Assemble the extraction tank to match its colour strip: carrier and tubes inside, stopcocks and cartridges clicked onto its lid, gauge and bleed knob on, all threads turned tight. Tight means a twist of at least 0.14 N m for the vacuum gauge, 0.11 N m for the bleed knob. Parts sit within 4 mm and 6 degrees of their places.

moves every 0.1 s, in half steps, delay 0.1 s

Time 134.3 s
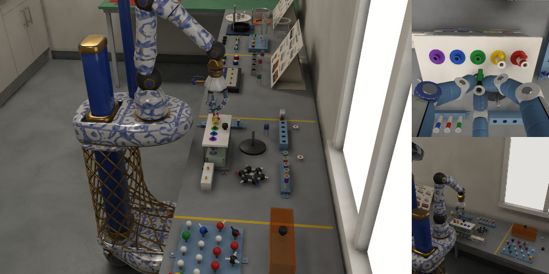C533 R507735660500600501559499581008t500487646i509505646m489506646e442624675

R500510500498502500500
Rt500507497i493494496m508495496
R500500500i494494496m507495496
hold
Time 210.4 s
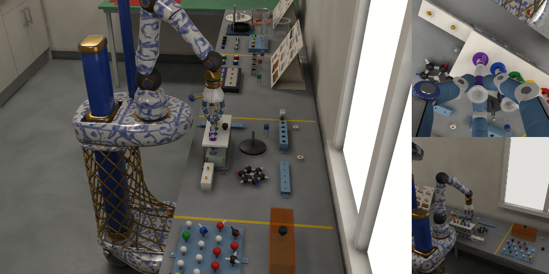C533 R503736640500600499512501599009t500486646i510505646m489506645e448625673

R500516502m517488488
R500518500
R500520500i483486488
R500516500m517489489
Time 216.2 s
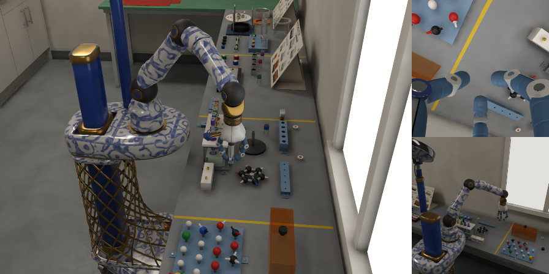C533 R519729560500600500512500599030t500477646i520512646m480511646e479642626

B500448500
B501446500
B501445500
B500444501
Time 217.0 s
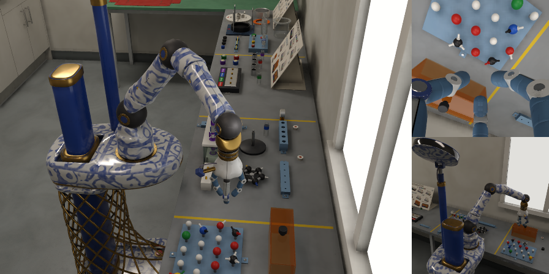C533 R513729512500600500512500599030t500477646i520512646m480511646e473642578

B500453500
B500457500
B500461501
B500465501
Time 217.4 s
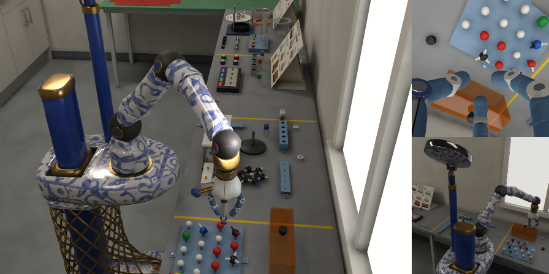C533 R511729491500600500512500599030t500477646i520512646m480511646e471642557

B500469500
B500475500
B500481500
B501486500
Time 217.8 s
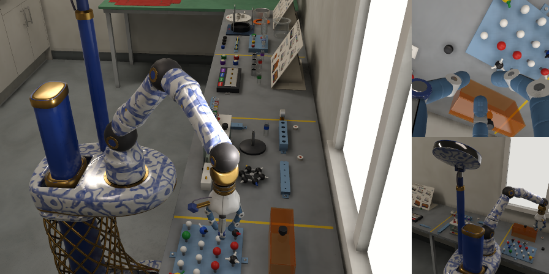C533 R509729477500600500512500599030t500477646i520512646m480511646e469642544

B501492500
hold
hold
hold
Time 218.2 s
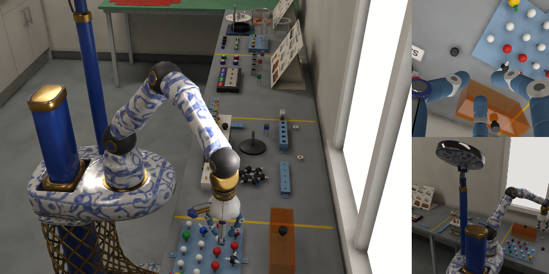C533 R509729473500600500512500599030t500477646i520512646m480511646e469642540

hold
hold
hold
R509522491t500495500i504502500m496502500
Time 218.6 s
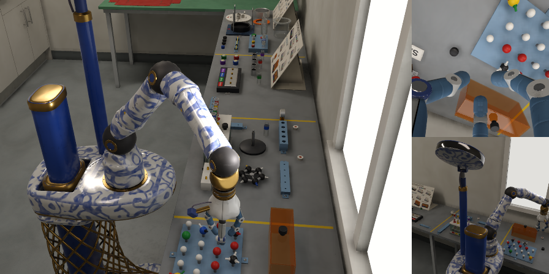C533 R509729474500600500512500599030t500477646i520512646m480511646e469642540

R518550480t500492500i507504500m493504500
R529580467
R539602459
R542614454
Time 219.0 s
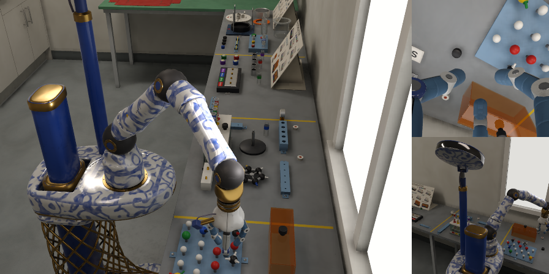C533 R513739470499600501512499599042t500470646i525515646m475514647e475648535

R542618454e550590448
R539616459e542594452
R533612465e531590457
R520588476498502498500e520568470
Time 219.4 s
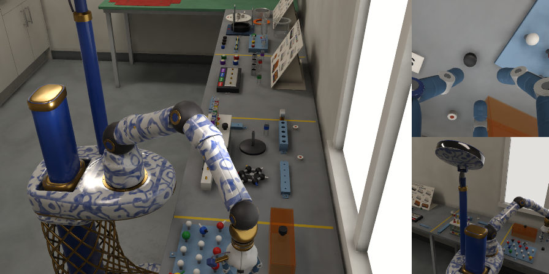C533 R522765460499600501511499599045t500469646i527516646m473515647e485668523

R509560489
R504530498
hold
hold
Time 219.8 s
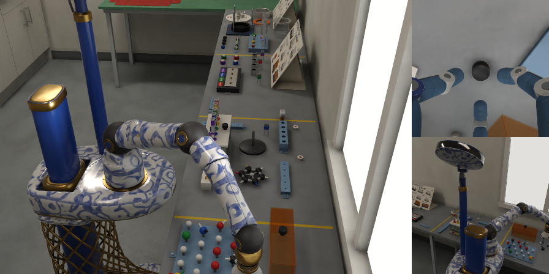C533 R525779457499600501512500599045t500469646i527516646m473515647e488679518

hold
hold
R498520500
R498542502
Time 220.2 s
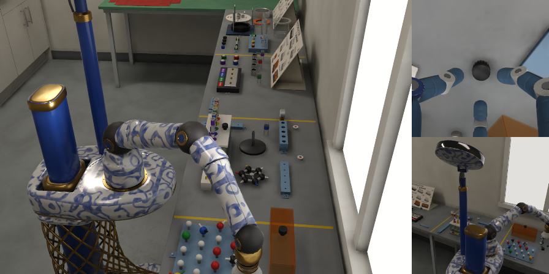C533 R525779457500600500512500599045t500469646i527516646m473515647e488678518

R498548502
R500542502
R500526500
hold
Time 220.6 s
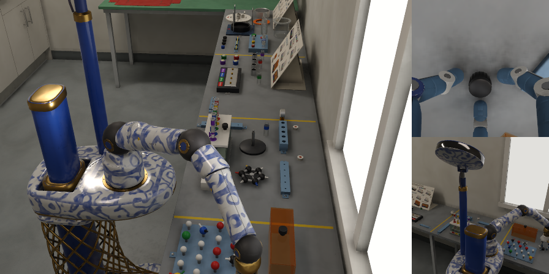C533 R525789457499600500512500599045t500469646i527516646m473515647e489684517

hold
hold
Rt500504500i496498500m504498500
hold
Rt500504500i496498500m504498500
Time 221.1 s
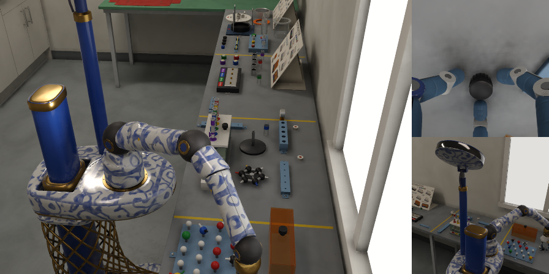C533 R525790457500600500512500599042t500471646i525515646m475515647e489684516

Rt500504500i496497500m504497500
Rt500504500i496497500m504497500
Rt500504500i496497500m504497500
Rt500504500i496498500m504498500
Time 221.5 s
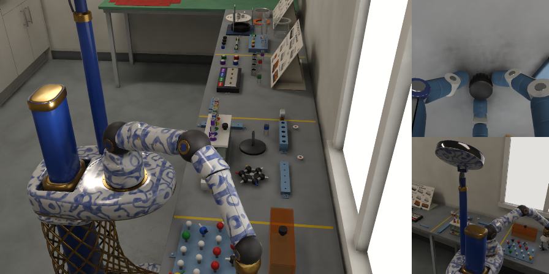C533 R525789457500600500512500599031t500476646i520512647m480511647e489684516

Rt500504500i496498500m504498500
Rt500504500i496498500m505498500
Rt500504500i499500500m502499500
Rt500502499i496498498m504498498
Rt500506497i491495495m509495495
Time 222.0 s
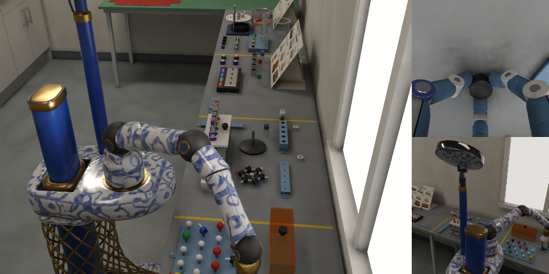C533 R525789457500600500512500599023t500481647i518510647m483510647e489684516

Rt500509495i486492492m514492492
Rt500510496i486492493
R500488502t500509496
R500464502
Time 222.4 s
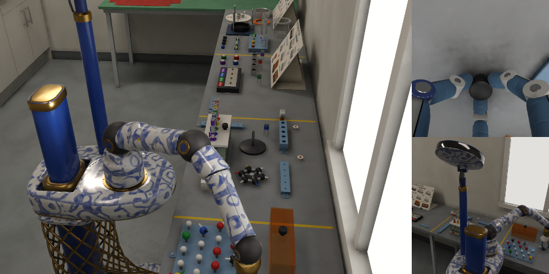C533 R525790457500600500512500599021t500482646i516509646m484509646e489684516

R498436506500498498500i487494494
R495412516500496500500e490438529
R493402537500490500500e490424545
R489404561500482500500
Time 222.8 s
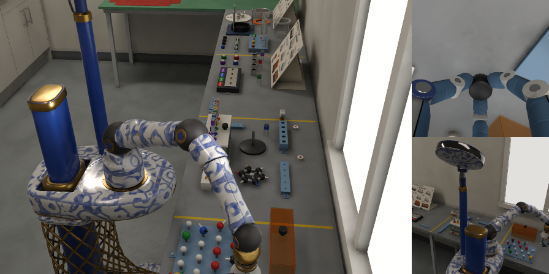C533 R524777459500600500511500599021t500482646i516509646m484509646e487675520

R481416586500472502500
R476436602502462502500
R477454612502458502500
R476468618500456502500
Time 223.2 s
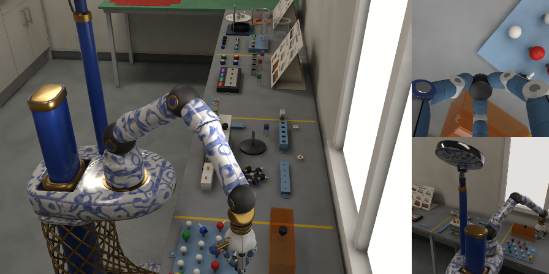C533 R520757479501600499486501599021t500482646i516509646m484509646e478650538

R474478623502454502500
R472486627502452502500
R474494625502452502500
R474500627502452502500
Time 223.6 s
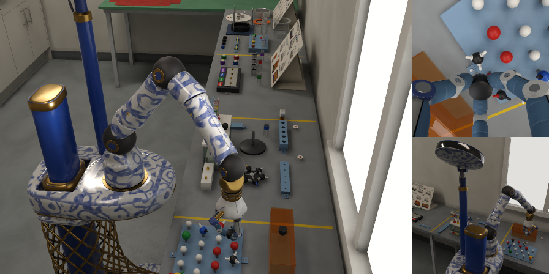C533 R515753503501600499458501591021t500482646i516509646m484509646e470640548

R474504625500454502500
R472508625500454502500
R474508623502454502500
R474508623502454502500
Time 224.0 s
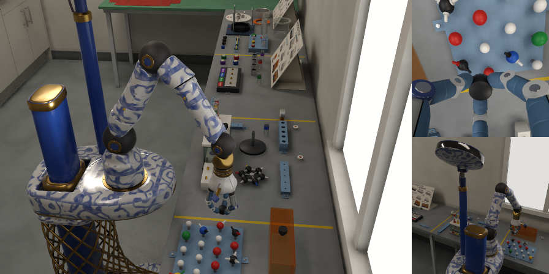C533 R509755534500600499425501567020t500482646i516509646m484509646e458632560

R474510625502454502500
R474510625502454502500
R474510623502456500500
R474510621502456500500
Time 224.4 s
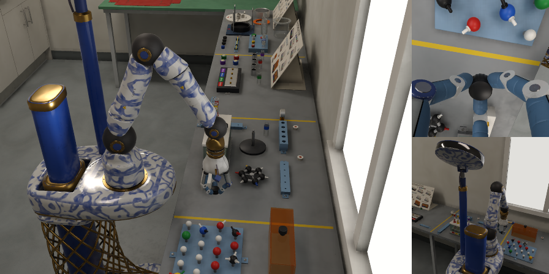C533 R504757562500600499407500537020t500482646i516509646m484509646e454630567

R474508623502458500500
R476510624502462502500
R476516620502470502500t500510495i487495494m512492493
R477526612502480500500e518516553
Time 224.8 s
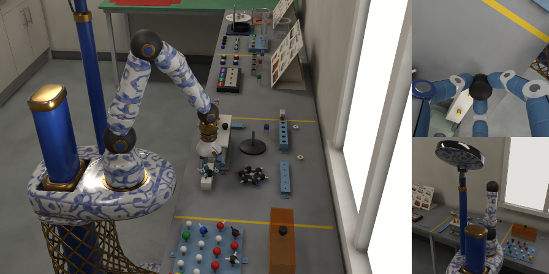C533 R498759589500600499400500507020t500482646i516509646m484509646e454630575

R483534586502488500500
R490540549
R497532518
R500514504
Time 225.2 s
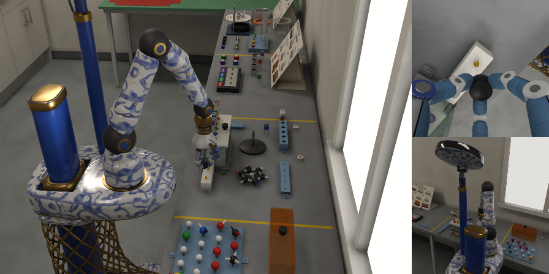C533 R495766604500600499400500499020t500482645i516510646m484509646e459634583

hold
hold
hold
R508510495
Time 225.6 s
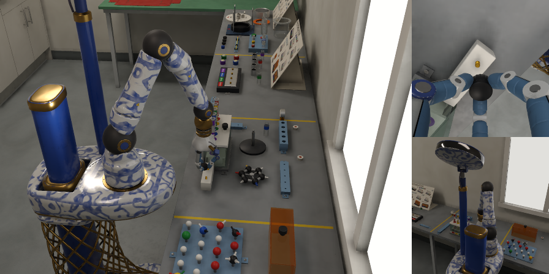C533 R495768605500600500400500499020t500482645i516510646m484509646e460635584

R513522491498502498500
R511526493
R504524498
R500520500t500509496i488493494m514493493
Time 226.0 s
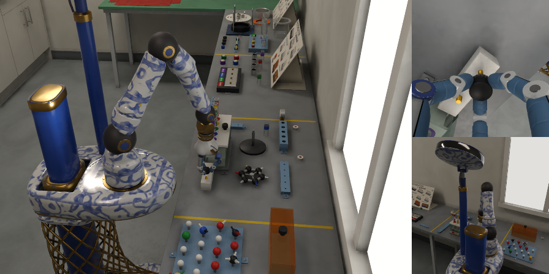C533 R497772604501600499400501500020t500482645i515510646m484509646e464637585

R500520500
R500514500
R500508498
R500506500
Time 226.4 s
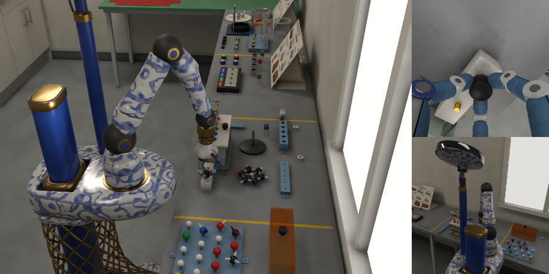C533 R497776604501600499400501500020t500482646i516509646m484509646e467639587

R500506500
R500506500
R498506498
hold
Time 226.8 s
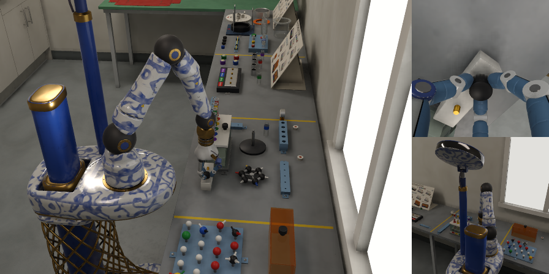C533 R497778603501600499400501500020t500482646i516509646m484509646e468640588

R500502500
hold
hold
R500502500
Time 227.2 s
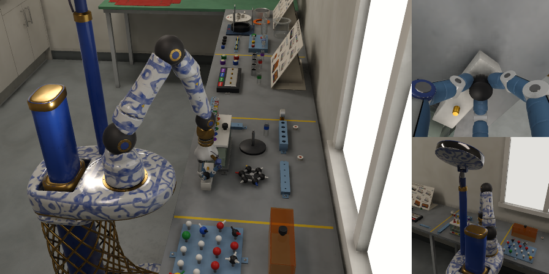C533 R497778604501600499400501500020t500482646i516509646m484509646e469641588

R500504500
R500506500
R500506498500508500500
R500502498502546500500
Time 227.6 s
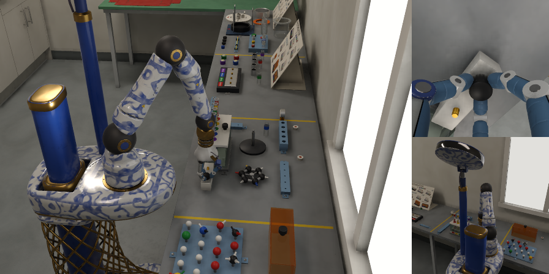C533 R497779604501600499400501501020t500482645i516509646m484510646e469641589

R500500498502586500500
R500502498500604500500
R500500498500608500500e486502527
R500500498500608500500i487495494m513491493
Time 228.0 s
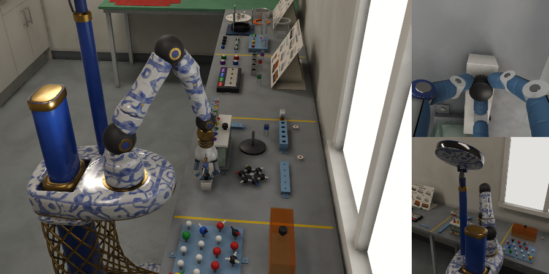C533 R497779603500600500427500568020t500483645i516509646m484510646e467641593

R500502498500606500500
R500500498500608500500
R500500498498608498500e481506534
R500502498498606498500
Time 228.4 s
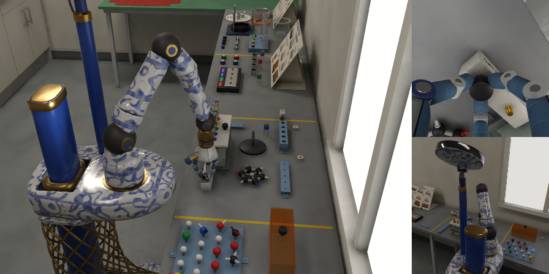C533 R497779603500600500490500600020t500483645i516510646m484510646e465642596

R500500500500606500500
R502500498500608500500e483510534
R502502498500606500500
R502500500498606498500
